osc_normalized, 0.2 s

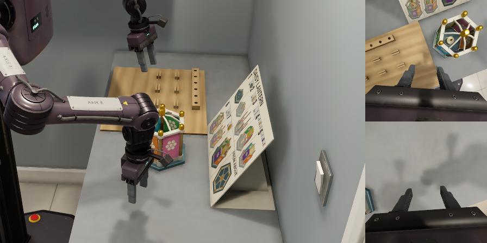R 481 -231 95, -1 0 -100, -19 -98 0, 64. L 405 215 252, 25 -8 -97, -27 -96 1, 50. Base. Camera 768 -1345 1123, -12 82 -57, 98 18 4

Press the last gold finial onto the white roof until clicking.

done
